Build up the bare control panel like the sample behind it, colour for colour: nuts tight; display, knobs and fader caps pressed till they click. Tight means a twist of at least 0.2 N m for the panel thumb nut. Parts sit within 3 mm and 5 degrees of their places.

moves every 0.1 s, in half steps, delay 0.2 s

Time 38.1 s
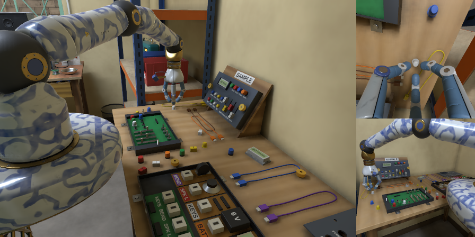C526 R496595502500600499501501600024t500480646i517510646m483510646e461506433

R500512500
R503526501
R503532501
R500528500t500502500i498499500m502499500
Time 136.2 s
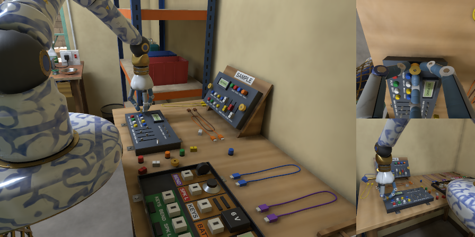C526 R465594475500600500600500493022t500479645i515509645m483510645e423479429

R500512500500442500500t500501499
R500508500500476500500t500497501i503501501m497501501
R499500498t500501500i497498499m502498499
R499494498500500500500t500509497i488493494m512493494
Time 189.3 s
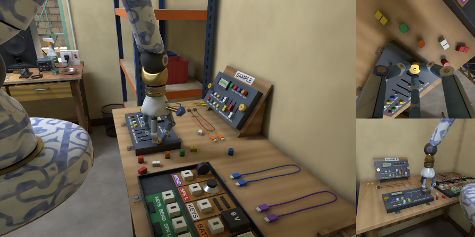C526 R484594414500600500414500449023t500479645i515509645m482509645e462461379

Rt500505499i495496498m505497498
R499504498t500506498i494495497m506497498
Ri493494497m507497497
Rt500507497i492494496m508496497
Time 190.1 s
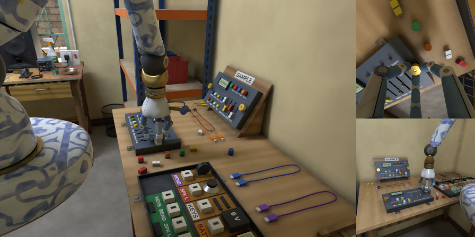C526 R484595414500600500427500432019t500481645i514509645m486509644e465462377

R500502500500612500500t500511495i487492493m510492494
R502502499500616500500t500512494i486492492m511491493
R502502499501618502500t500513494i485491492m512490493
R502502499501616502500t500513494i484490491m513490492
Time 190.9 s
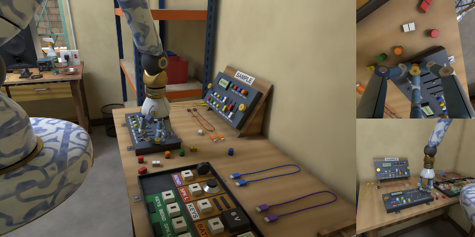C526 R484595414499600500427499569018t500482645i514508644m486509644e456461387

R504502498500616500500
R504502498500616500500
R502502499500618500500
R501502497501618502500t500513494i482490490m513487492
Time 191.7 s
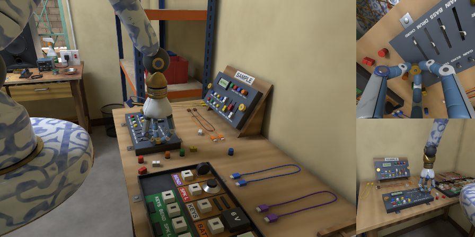C526 R485595414499600500578500562018t500482645i517505645m490512644e445463399

R503502501500616500500t501515493i478498490m506480492
R503500497500610500500t501515493i481502492m505477492
R503498497500584500500t501515492i481506493m504475491
R504498498500556500500t501515493i479509493m506475490e482512519
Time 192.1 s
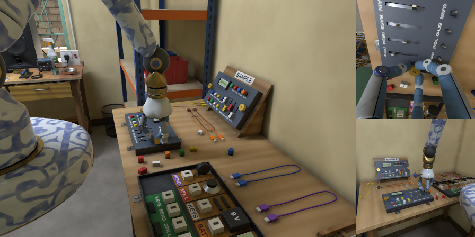C526 R485595415499600500598501481017t500482645i515498643m490514644e439466406

R502500495500544500500t501514493i481512494
R499498498500494500500t501514493i482514494m506474489
hold
R497500497t501515492i485501493
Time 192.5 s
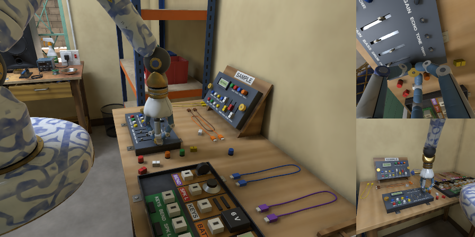C526 R486595415500600500585500447015t500482645i511504643m490514644e435469410

Rt501515492i493494495
Rt501516492i501491499
R495500498500500500500t501513494i499496500m507481492
R491500495500482500500t500505498i499498500m503494498
R490500493499464498500t500500499i499501499m500501500
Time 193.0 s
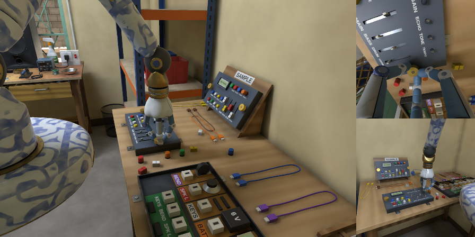C526 R486595415499600500589501455016t500481646i503512641m489512644e436468409

R490504493500470500500t500499500i500501499m499500500
R493508494t500499500i501500499m497500500
R497508497500498500500t500499500
R498506501t500499501i512493505m493497502
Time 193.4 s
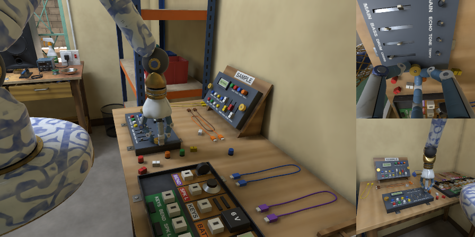C526 R485595414500600500596500472021t500480645i504517642m488514644e437467407

R498500501t500498501i513492505m495497502
R500496500t500505499i502488500m505493498
R498496501t500512495i487485491m517489491
R498496501t500518491i478484485m522487486
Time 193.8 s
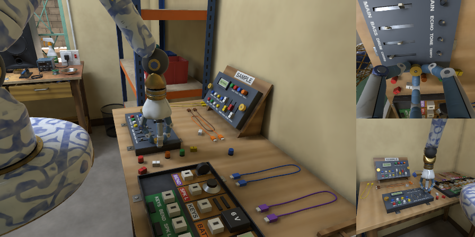C526 R485596414500600500596500472025t500479646i514513646m483511646e437467407

Rt500515492
hold
Rm518490488
hold
R498496501500502500500
R498496501500522500500
R498496501500544500500
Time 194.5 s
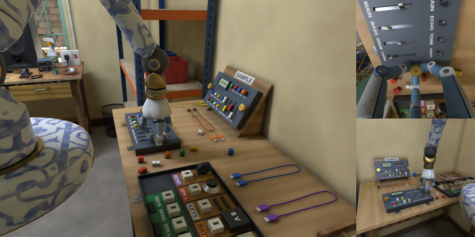C526 R485595414500600500596500472018t500483645i514511645m487508644e437467407

R500496500500554500500
R501496502502556499500i476488485
R500496500502558499500
R500496500500558500500i475491485m515485489
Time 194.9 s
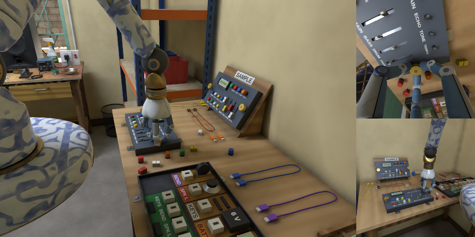C526 R485595414500600500582500443018t500482645i517507645m489510644e435468409

R500496500500556500500
R500496500500556500500i476492485m512482489e481514515
R499498498500556500500
R500498500500554500500i476495486m510479489
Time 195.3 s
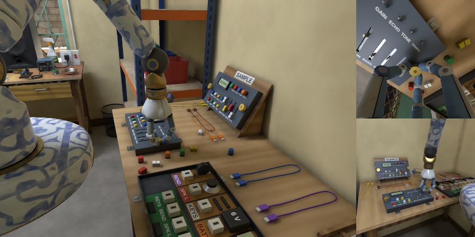C526 R485595414500600500551500414017t500482645i515507645m491513644e433470411

R497496499500542500500
R495496498500528500500t501516492i478499489m509476489
R496496500498520501500t501516492m508475489
R494496501499518503500t501516491i478501489m507474488
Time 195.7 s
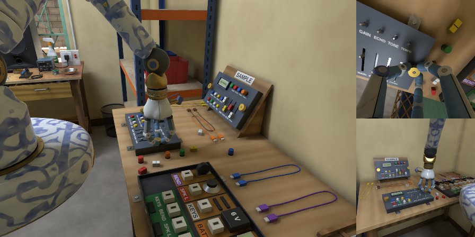C526 R486595414501600501518500402016t500482645i513504643m492514644e430473414

R494498501501518502500t501516491i479502489m507473487
R494498501500520500500t501516491m506471487
R498498501500500500500t501516492i479503490
hold
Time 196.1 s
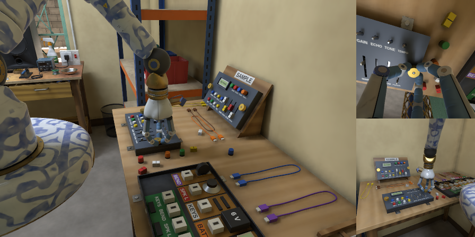C526 R486595414500600500504500400015t500482645i512504643m492514644e430474415

Rt501517492i480505491m507471487
R496498500
Rt501516491i480505491
Rt501517491i486497492m509473487
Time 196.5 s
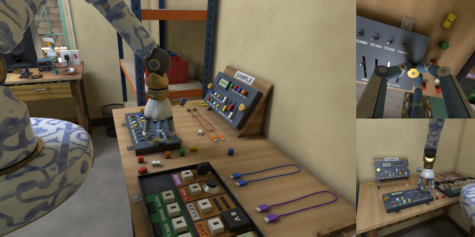C526 R486595414500600500507500400015t500482645i510505643m490514644e430474415

R493500503500476500500t500509496i497496498m504487495
R489498505500438500500t500501500i504499501m500501500
R488496503498414501500t500499500i504499501m499501500
R490494502498408501500t500499500i504499501m499501500e511480480
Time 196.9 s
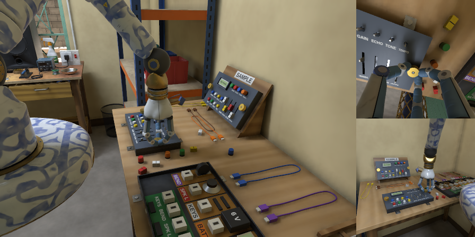C526 R486595414500600500520500402017t500481645i503513641m490513644e430473414

R496494502500402500500t500499500i504496501m499500500e516480477
R501496502500394500500t500499500i503494500m499500500
R499502503500410500500t500501500i503492500
R497512503500440500500i501494499
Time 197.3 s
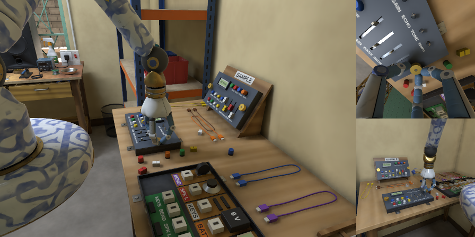C526 R484594414500600500578500438022t500479646i507517643m489514644e433469410

R496514502500468500500i500493499
Rt500499501i504492501m498498501
R497504499i509495503m493497502
R497498499t500497502i509495503m493496502
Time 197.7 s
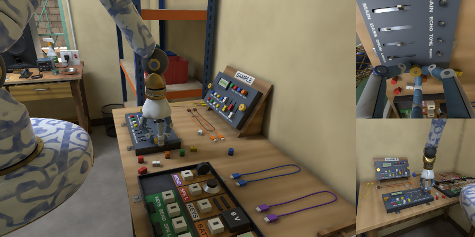C526 R485596414500600500596500472022t500480645i510516644m488515645e437467407

R497496499t500502501
Rt500504501
R502498499t500505500
Rt500501499i498499499m502500499
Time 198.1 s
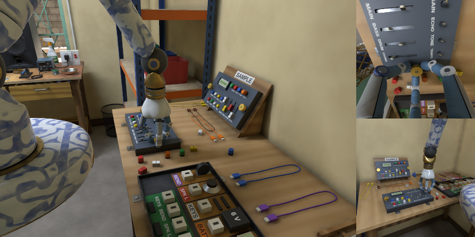C526 R484595414500600500596500472026t500481647i519511647m481511646e437467406

Rt500509495i486493493m513493494
Rt500517491i477487487m523487488
Rt500518490i477487486m522487487
R500498500t500514493i481489490m516491491
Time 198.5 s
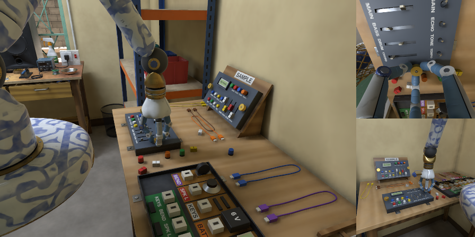C526 R484595414500600500596500472019t500484646i516509646m485509645e437466406

Rm516492491
hold
Ri481489489
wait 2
R502498499500514500500
R504498498500538500500
R504498500500552500500e485510515
R504498500500556500500t500517491i478490487m517490489
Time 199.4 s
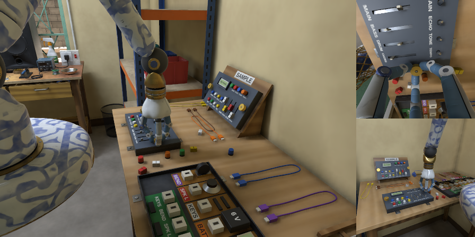C526 R484595414500600500594500465018t500484646i517508646m486508645e437467407

R504498500500558500500t500520489i474490484m518487487
R504498498500558500500t500522488i472491483m520484485
R503498497500556500500t500521488i473493484m520482484
R503498497500556500500i473496485m519480484e483512516
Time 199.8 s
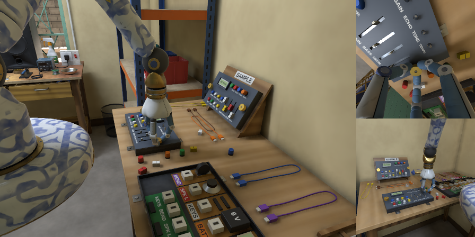C526 R485595414499600500571500430017t500484646i516502645m488512645e434469410

R503498497500558500500i472498485m517477484
R503498497499558498500i472501486m516475485
R503496497499548498500i471503486m514473485
R500496496500534500500i473505487m513470484
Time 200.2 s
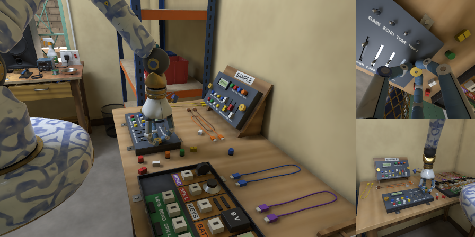C526 R485595415499600500536500407017t500484646i516498644m491515644e431472413

R498498495500524500500t501521488i476508488m513468482
R496498495500520500500t501521488i476510489m513466482
R496496495500520500500t501521488i476512490
R496496495500520500500t501521487i476513490
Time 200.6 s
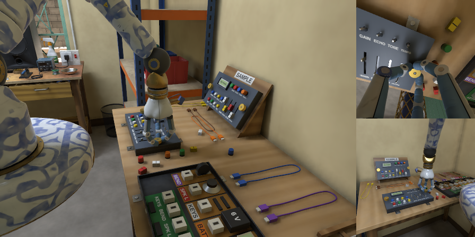C526 R486595415500600500514500401015t500485645i512496643m490516645e430473414

R497500499500494500500t501521488i476514490m513465481
R496500502t501521488i479505490
Rt501522488i480502490
Rt501522487
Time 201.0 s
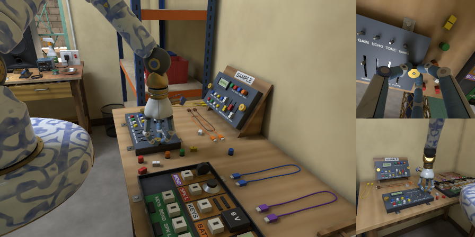C526 R486595414500600500511500401015t500484646i509507644m489515645e430473415

hold
R496500500500488500500t501515492i488498494m514478487
R496498500500444500500t500504499i497500499m503495499
R496492500500420500500t500499500i501500500m500501500
R499478498500446500500t500499500i501500500m500501500
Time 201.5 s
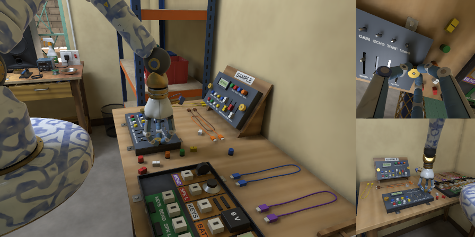C526 R486595415501600500521500402015t500484646i510507644m488515645e430473414

R508468494500472500500t500501499i500499500m502500499
R527472488500456500500t500501499i500500499m500500499e515488485
R544486480498432501500t500498500i504502501m498498500
R550494480498422501500i506503502m496497501
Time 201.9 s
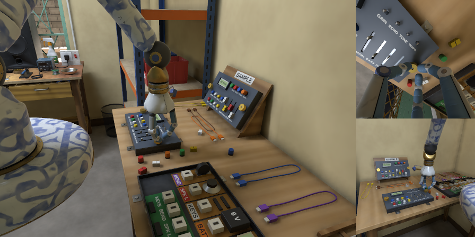C526 R487590414501600501558500418017t500482646i510507644m488516645e432468410

R550500480500418500500t500498500i506503502m496496501
R548506481500416500500i504502502m496497501
R543514483500416500500i503501501
R526526489500418500500t500499501
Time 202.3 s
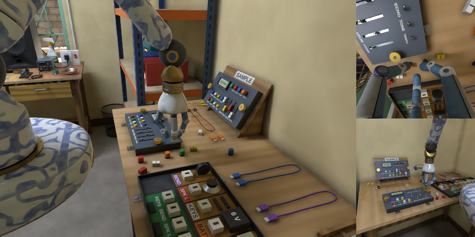C526 R498590410500600500594500465023t500480646i516510646m484512646e442467405

R511530495502428499500e534510487
R503516501502458499500
R500504500
hold
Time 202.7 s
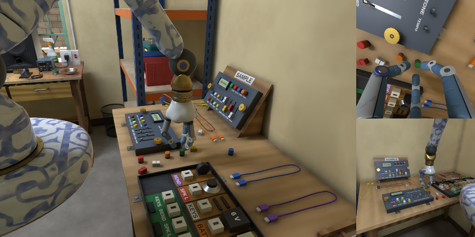C526 R503595408499600500598501520025t500479647i518511647m482511646e452469401

hold
hold
R505510502
R511522504
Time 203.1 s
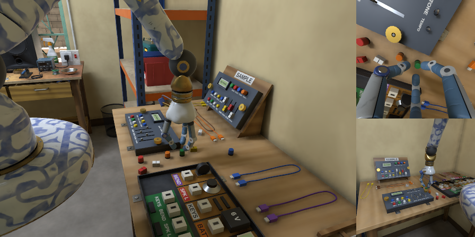C526 R503595408499600500597500522026t500479647i518511647m482511646e453469400

R508528503
R503526501t500504500i498498500m502498500
R500516500t500506500i496497500m504497500
Rt500506500
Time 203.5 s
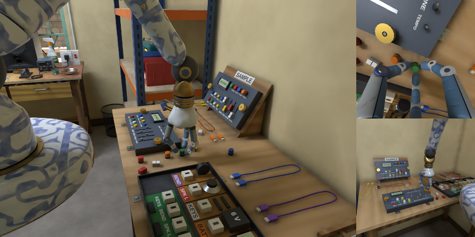C526 R504600408499600500597501522025t500479647i518511647m482511646e455472401

R500500500t500506500i496498500m504498500
Rt500506500i495498500m504498500
Rt500501499i495498500m500499500
Rt500506497i493496496m507495496
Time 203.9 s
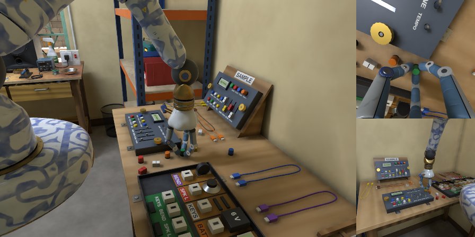C526 R505601408499600500597500522015t500486647i514508647m486508647e456474402

Rt500517490i480488486m521488486
Rt500527483i470482475m532482475
Rt500529481i468481472m534481471
R500496500t500527481
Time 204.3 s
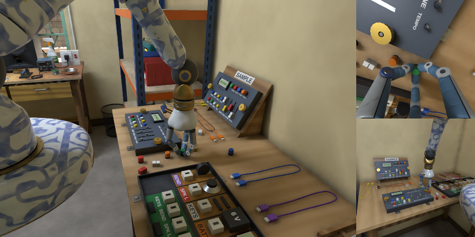C526 R505601408499600500597500522011t500488646i511507646m487507646e456474402

R500478500t500527482
R497458503500498500500
R486438524500488500500t500526482
R475432551500480500500
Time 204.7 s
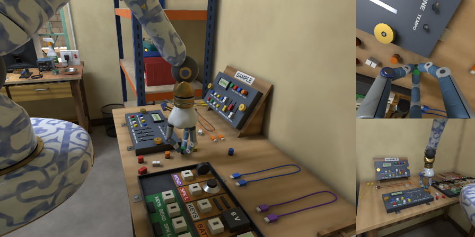C526 R505598408499600500597500522009t500489646i511507646m488508646e455472401

R458456582500474500500
R446484605500470500500
R442498611498470501500e453516541
R445500603500470500500e458520538
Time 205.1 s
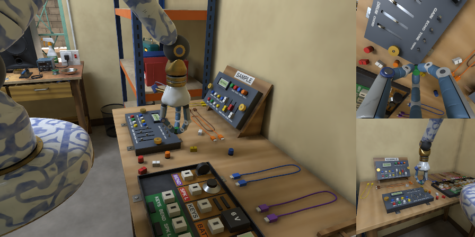C526 R498587422500600501593500538009t500489646i511507646m488508646e446466402

R459500580502468499500
R473498552502470499500
R487498525500482500500
R495500509
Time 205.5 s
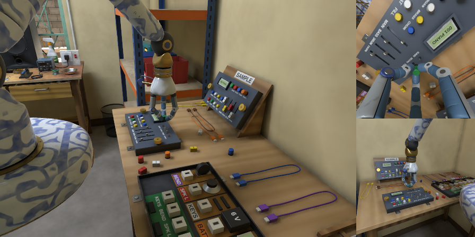C526 R488587442500600500581500559009t500489646i511507646m488508646e437469409

hold
hold
hold
hold
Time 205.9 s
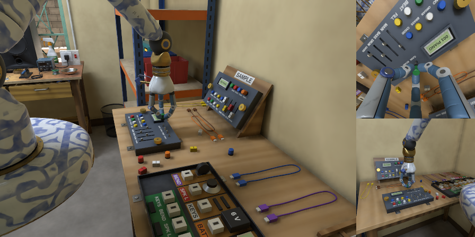C526 R486587444500600500578500563009t500489646i511507646m488508646e436470410

R502500499
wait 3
R500510500499500494500
R498518501497500488500
R497518499498500490500t499525483i468481472m534480471
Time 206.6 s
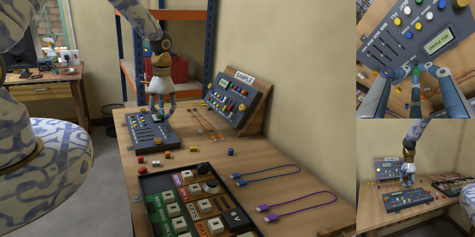C526 R487587444500600500578500562009t500489646i511507646m488508646e437470410

R499518498
R502518499
R501516502
R498514501
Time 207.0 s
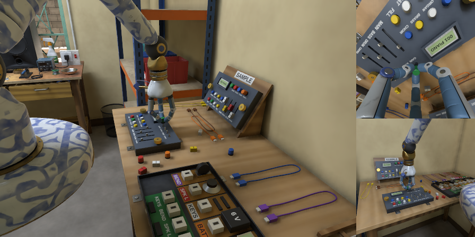C526 R487591444506600499578496563009t500489646i511507646m488508646e434472412

R499514498
R500514500
R500516500
R500522500
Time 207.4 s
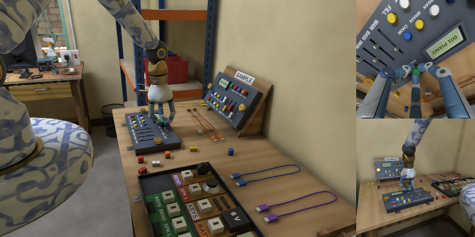C526 R487594444506600499578496563009t500489646i511507646m488508646e435474413

R500526500t500527482m533481472
R500526500
hold
hold
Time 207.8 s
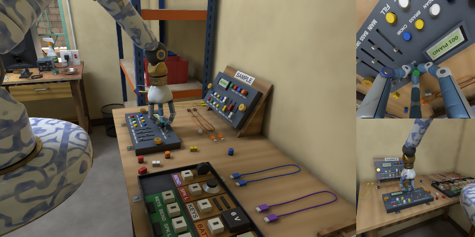C526 R487595444506600499578495563009t500489645i510507645m487507646e436474414

hold
R500508500
R500502500t500519488i476484482m527487481
R502500499t500507497i491494495m511495495
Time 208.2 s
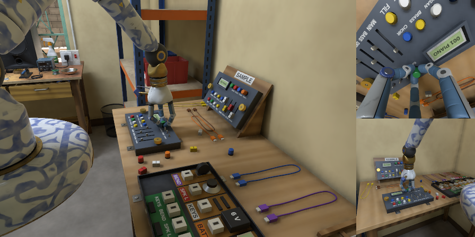C526 R486596444506600499578496563009t500491644i510509645m486505645e436475414

Rt500499500i501500500m500501500
Ri501500500m500501500
Rt500499499i501500500m499501499
R500502500t500499499i501501499m499501499
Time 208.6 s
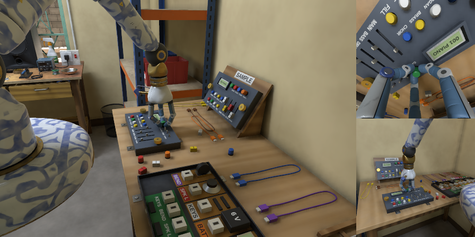C526 R487595444506600499578496563012t500489645i510510645m485505647e436474413

Rt500498499
Ri502501500m499501500
R499496498t500496500i503501500m498502500
R499478494500502500500t500495501i504500501
R495460480500508500500t500495502i504500502m499503501
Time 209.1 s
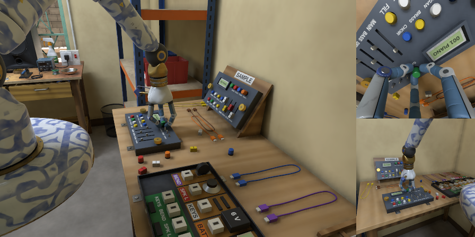C526 R487596444506600499578496563016t500486644i512511645m483507646e436474414

R484466439501524502500t500496502
R471482397503542503500i502499501
R465494373503548503500
R464498365502550504500e499454450
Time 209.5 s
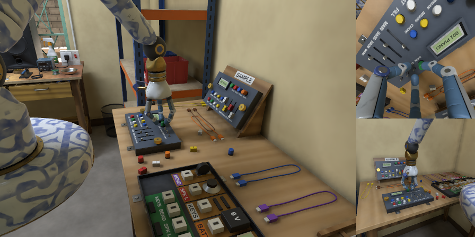C526 R485590438505600499583496556026t500481646i519513647m481510646e434468409

R463502368501550506500e507462451
R466508379501550506500t500499500
R478524418500550504500
R488536459500546504500
